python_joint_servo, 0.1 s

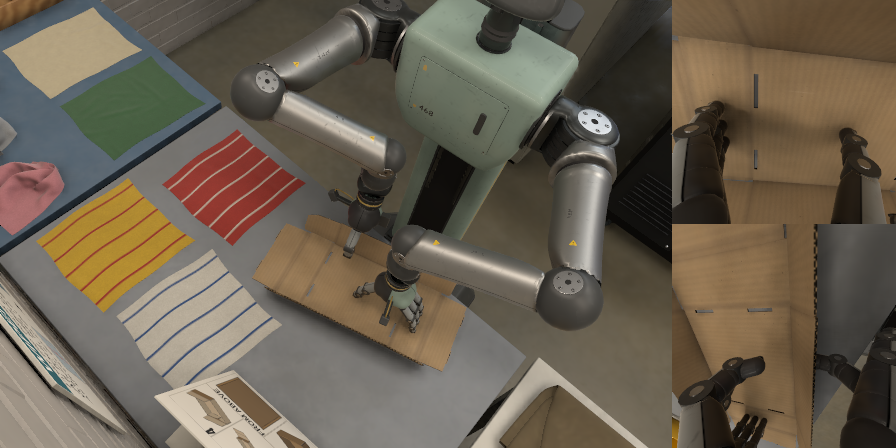R joints 99 10 -117 136 -71 -26 21, 340 -48 43, 26 6 -96, -94 -21 -26, 43, tips 0 -29 129, 23 101 131, 0 31 132, -23 102 130. L joints 96 25 -117 118 -67 -7 -75, 408 102 17, 1 1 -100, 23 -97 -1, 126, tips 0 75 145, 23 -74 147, 0 -74 147, -23 -74 147. Torso joints 707. Base. Camera 917 223 1202, -44 -25 -86, -61 78 8
right.servo_j([1.731, 0.175, -2.039, 2.378, -1.243, -0.448, 0.368])
right.gripper.move(0.043)
right.move_thumb(0.000, -0.029, 0.129)
right.move_index(0.023, 0.101, 0.131)
right.move_middle(0.000, 0.031, 0.132)
right.move_ring(-0.023, 0.102, 0.130)
left.servo_j([1.681, 0.434, -2.034, 2.066, -1.164, -0.116, -1.318])
left.gripper.move(0.126)
left.move_thumb(0.000, 0.075, 0.145)
left.move_index(0.023, -0.074, 0.147)
left.move_middle(0.000, -0.074, 0.147)
left.move_ring(-0.023, -0.074, 0.147)
torso.move(0.707)
base.move(0.000, 0.000, 0.000)

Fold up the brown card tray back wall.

right.servo_j([1.748, 0.197, -2.018, 2.354, -1.237, -0.409, 0.324])
right.gripper.move(0.028)
right.move_thumb(0.000, -0.029, 0.128)
right.move_index(0.023, 0.104, 0.128)
right.move_middle(0.000, 0.024, 0.129)
right.move_ring(-0.023, 0.103, 0.129)
left.servo_j([1.660, 0.435, -2.048, 2.055, -1.146, -0.139, -1.329])
left.gripper.move(0.117)
left.move_thumb(0.000, 0.065, 0.149)
left.move_index(0.023, -0.071, 0.148)
left.move_middle(0.000, -0.069, 0.149)
left.move_ring(-0.023, -0.059, 0.151)
